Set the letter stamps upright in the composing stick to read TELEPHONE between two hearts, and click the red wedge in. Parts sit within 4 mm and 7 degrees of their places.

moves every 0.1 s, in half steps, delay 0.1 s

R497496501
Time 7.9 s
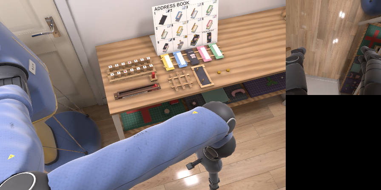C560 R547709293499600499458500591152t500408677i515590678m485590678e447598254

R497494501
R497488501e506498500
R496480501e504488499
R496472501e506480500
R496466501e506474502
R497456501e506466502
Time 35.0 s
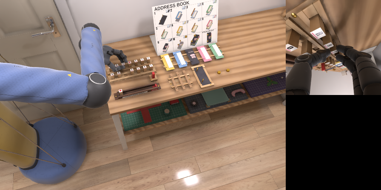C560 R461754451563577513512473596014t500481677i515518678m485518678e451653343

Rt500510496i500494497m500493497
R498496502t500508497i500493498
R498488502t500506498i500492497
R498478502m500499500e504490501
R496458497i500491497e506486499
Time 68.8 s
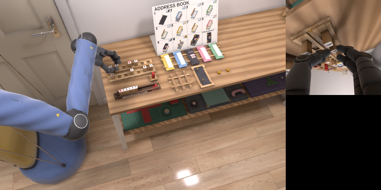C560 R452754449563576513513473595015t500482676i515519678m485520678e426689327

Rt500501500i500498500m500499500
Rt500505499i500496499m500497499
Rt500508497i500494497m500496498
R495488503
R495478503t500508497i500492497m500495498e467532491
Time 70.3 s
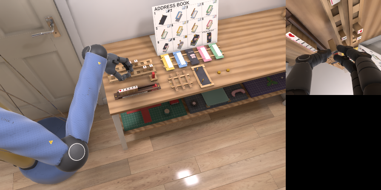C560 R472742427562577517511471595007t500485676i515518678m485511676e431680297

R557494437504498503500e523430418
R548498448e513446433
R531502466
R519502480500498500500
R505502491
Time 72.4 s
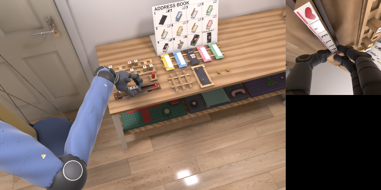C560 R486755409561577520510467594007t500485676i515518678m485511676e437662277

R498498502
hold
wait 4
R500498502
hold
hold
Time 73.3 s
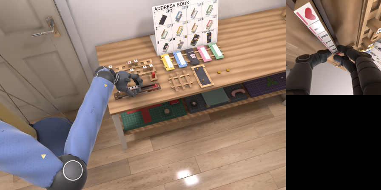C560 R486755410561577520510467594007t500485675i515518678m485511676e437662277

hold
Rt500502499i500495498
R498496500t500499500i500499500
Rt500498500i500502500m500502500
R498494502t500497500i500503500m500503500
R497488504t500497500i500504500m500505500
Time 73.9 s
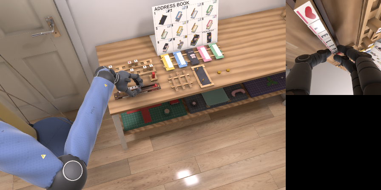C560 R486755409561577520510467594009t500484676i515519678m485511676e437662277

R497478504t500492500i500508500m500510501
R491462505t500491501i500506500m500511502
R481450509m500510502e498504502
R452456526t500496501e494518517
R424470542498498500500t500498500e487538535
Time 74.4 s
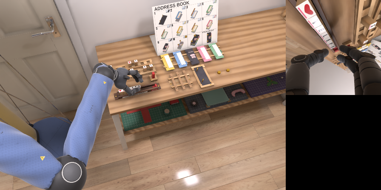C560 R485749410561577521510467594026t500475676i515526678m485521677e437663276

R406488550496496499500m500502500e482552544
R404496551e479556550
R400506553498498498500e473558551
R406512552498498498500e471556549
R415516545498498500500e478546543
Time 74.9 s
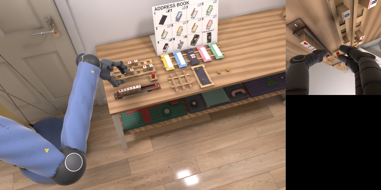C560 R462745423561577521507468594031t500472676i515527678m485526678e431676288

R430514537498498500500e487528539
R452514526e500512526
R474512515e508500513
R487506506e506496503
Re504496499
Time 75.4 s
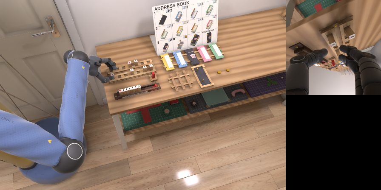C560 R447748431561576522506469595032t500472676i515527678m485526678e428683297

R496498501500498500500
hold
hold
R497514504t500504500i500496500m500497500
R497528504t500511500i500488500m500489500
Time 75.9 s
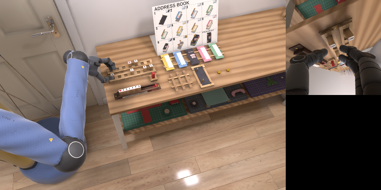C560 R446749431561576522505469595032t500472676i515527678m485526678e429682297

R498524502498500500500t500505500i500496500m500496500
R498514502t500503499i500497499m500497499
Rt500502500i500496500m500498500
Rt500504500m500496500
Rm500497501
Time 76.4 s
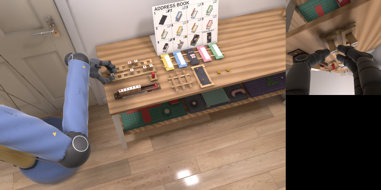C560 R446754432561576521505469595018t500479676i515520678m485520677e434677300

Rm500496501
R498490502t500502499i500497498m500500499
R498480502t500505498i500494497m500497498
R498464502t500507497i500493497m500496498
R502452498
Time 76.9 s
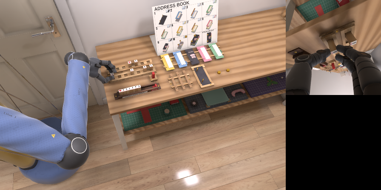C560 R446753432560577522505469595012t500482676i515517678m485516678e431680299

R532454484t500507497i500492498m500497499
R565466471502502498500
R588474464t500506498
R588482464502500500500i500491497
R586486463e545428452
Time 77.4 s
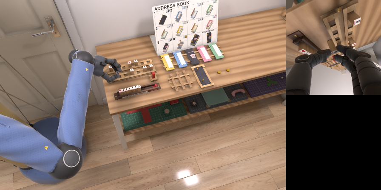C560 R458743426561576522506468595008t500484675i515517678m485512676e428681291

R584486463502500500500e541428453
R582488463502500500500
R582492465
R573494468502498500500
R558498474
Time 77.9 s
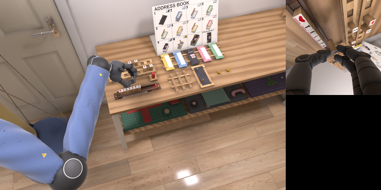C560 R479742417560577523506467594008t500484675i515517678m485512676e436665280

R541500483
R521502491
R508502497500500500500
R500500500
hold
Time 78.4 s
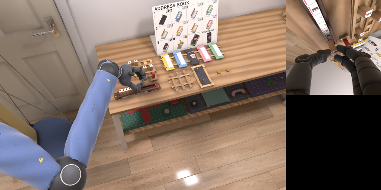C560 R491742411560577524505467594008t500484675i515517678m485512676e437661275

hold
R498506502506502501500e499492490
R498516502510502499500
R496524499508502499500
R496528501
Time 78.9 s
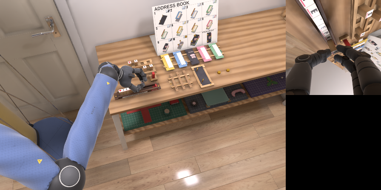C560 R491745411560576526507463592008t500484675i515517678m485512676e437660274

R496530501
R496528501
R494524501
R494518499
R494512499
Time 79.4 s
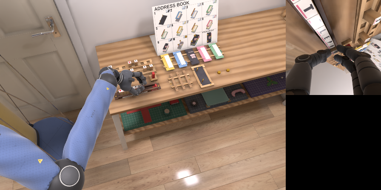C560 R490753411560575527507462592008t500484675i515517678m485512676e435662273

R494508499
R496504501
Ri500490496m500499500
hold
hold
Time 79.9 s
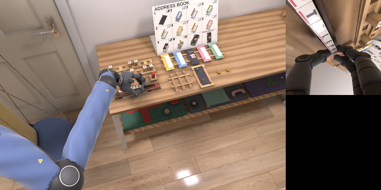C560 R490755411560575527507462592008t500484675i515517678m485512676e435663273

R498496502t500503499i500495498
R498494502t500501500i500500501m500501500e506494501
Rt500499500i500502500m500502500
R498494502t500497500i500503500m500504500
R498488502t500496500i500504499m500505500
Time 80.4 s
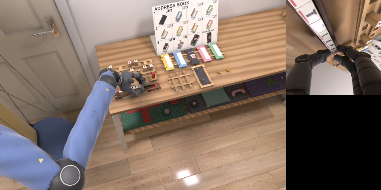C560 R490754411560575527507462592010t500483676i515519679m485512676e436662274

R498480502t500491500i500508499m500510501
R498462502t500491501m500510502
R499448510498500500500m500509502
R503456549496500499500e516508547
R508480590494500499500e523520594
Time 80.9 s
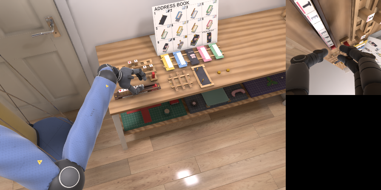C560 R490746412560575527507462592030t500473677i515526678m485524677e436661273

R511502611492500499500m500502500e522528616
R511512611492500499500e518528620
R507514594492500499500e512522603
R504510575e509512584
R501506553496498499500e504506557
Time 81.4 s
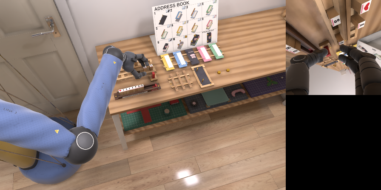C560 R494748438560577522506468595032t500473677i515527678m485526678e441668300

R499504534e503504537
R500502516
hold
hold
hold
R498514502t500509500i500492500m500493500
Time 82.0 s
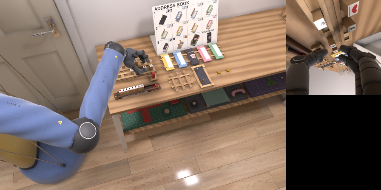C560 R494749444560577522505469595032t500473677i515527678m485526678e442669309

R497528504t500511500i500488500m500489500
R495526503t500506500
R498512502t500505500i500495500m500496500
Rt500501500i500500499m500501500
Rt500505498i500498499m500499499
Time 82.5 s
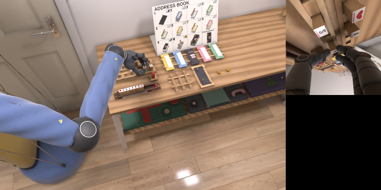C560 R494754445560577522505469595013t500481677i515517678m485517678e442669310

Rt500507497i500495498m500496499
Rt500509496i500493498m500495498
R498490502
R498478502t500506498i500492498m500497499
R498460500i500491497
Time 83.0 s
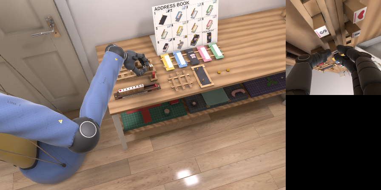C560 R494754445560577522505469595008t500485675i515518678m485513676e442669310

R497448492e502496488
R500454458e502488456
R503468422502502500500e497482419
R504482400e492480398
R502486399502500500500e490474396
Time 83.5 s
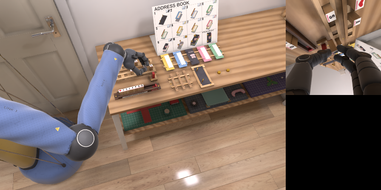C560 R494745438560577522505469595007t500485676i515518678m485512676e441667300

R502492411502500500500e488476408
R502492430502500500500e490478426
R501496452
R500494470
R500496486
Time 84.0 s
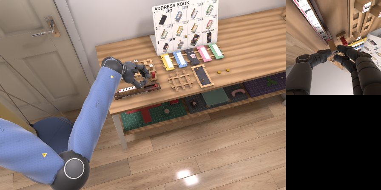C560 R495742415560576524506466594007t500485676i515518678m485512676e438662279

hold
hold
hold
R498508500504498501500
R498516498510498499500
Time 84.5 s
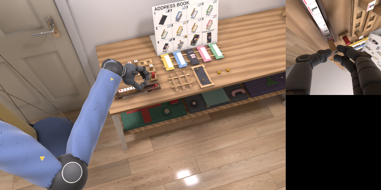C560 R495742413560576524506466594007t500485676i515518678m485512676e438661277

R498524498508498499500
R496528499
R496532501
R496534501e498502502
R494526501e500500502
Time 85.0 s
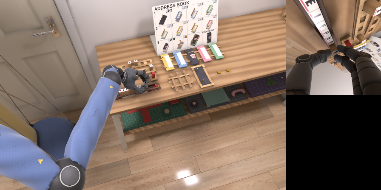C560 R495750412559575528505463593007t500485676i515518678m485512676e436662274

R494520499
R494514499
R496506499i500490496
hold
R498500502
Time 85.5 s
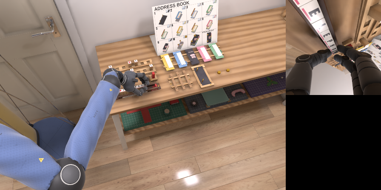C560 R494755412560575528504462593007t500485676i515518678m485512676e436663274

R498500502
hold
hold
R498496502t500503499i500495498
Rt500500499i500499500
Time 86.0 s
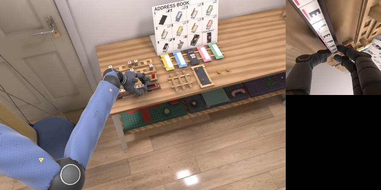C560 R494755412560575528504462593007t500485676i515517678m485512676e436663274

R498494502t500498500i500501500m500502500
Rt500497500i500503500m500503500
R498488502t500496500i500504500m500505500
R498480502t500491500i500508500m500509501
R498464502t500491501m500510502
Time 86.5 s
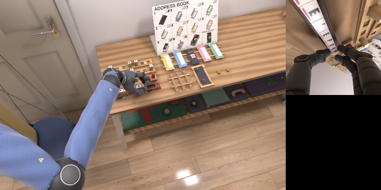C560 R494754412560575528504462593015t500481676i515521678m485515676e436663274

R499450508m500509502
R507448539498500500500i500502500m500506501e517496537
R516456575494502499500e528508578
R521470596492502499500t500499500e528516605
R523480600e522518606
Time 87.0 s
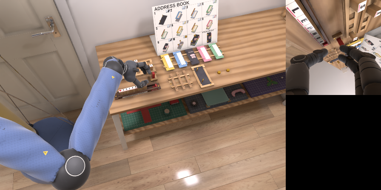C560 R497743422560576526504464593031t500473677i515527678m485525678e439662282

R523490600494502499500e520514608
R520504592494502499500e516512605
R516518577494500499500m500501501e510508588
R509530554e505504563
R504530531m500501500
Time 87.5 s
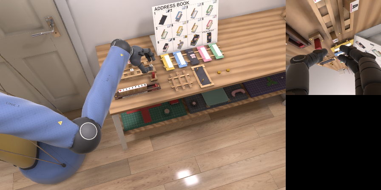C560 R503745444560577522505469595032t500472677i515527678m485526678e443666308

R500524512
R497512504500500498500
hold
hold
hold
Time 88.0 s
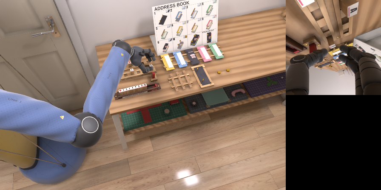C560 R504749447561576522505469595032t500472677i515527678m485527678e444667313

R500514502t500509500i500491500m500492500
R500528502t500511500i500488500m500489500
R498526500t500507500i500493500m500493500
R498514500500500500500t500504499i500497499
Rt500503500i500497500m500497500
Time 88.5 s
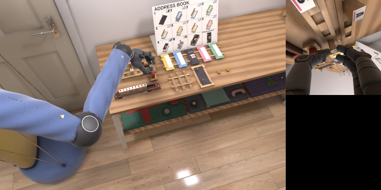C560 R504754447561576522505469595015t500481677i515518678m485518678e444667314

Rt500503499i500497499m500498499
Rt500506498i500495499m500496499
R498496502t500508496i500493497m500495498
R498490502
R498482502t500507498i500492497m500496499
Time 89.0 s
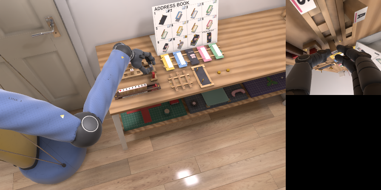C560 R504755447561577522505469595009t500484675i515517678m485514677e443667314

R498464498t500506498i500491497
R497448494e503494490
R495436475e502492474
R492436455e498494453
R489450432502500500500e495490433
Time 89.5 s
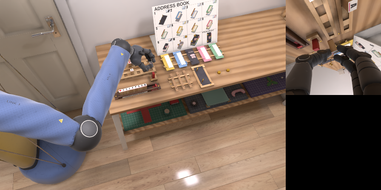C560 R503743443561576522505469595007t500485676i515518678m485511676e444666310

R487470417
R488490410502500502500
R488504414502500502500
R490512424e485486421
R492516440e490482438
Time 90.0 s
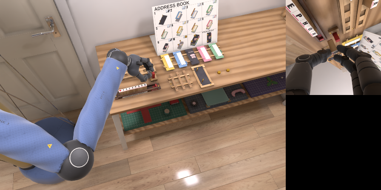C560 R500739422560577523505467594007t500485676i515518678m485511676e440664288

R493516461500500500500
R495512479
R497506492
hold
hold
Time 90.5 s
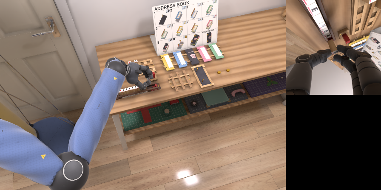C560 R499742414560577524505467594007t500485676i515518678m485511676e438662279

R498506500504500499500
R498516498508502499500
R499526496508502499500
R496530499504500499500
R496532501
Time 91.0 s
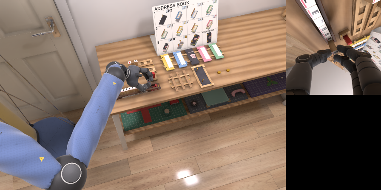C560 R500746413560576526506463593007t500485676i515518678m485511676e437662276

R494532501
R494526501
R494518499e502498500
R496510499
R496506501
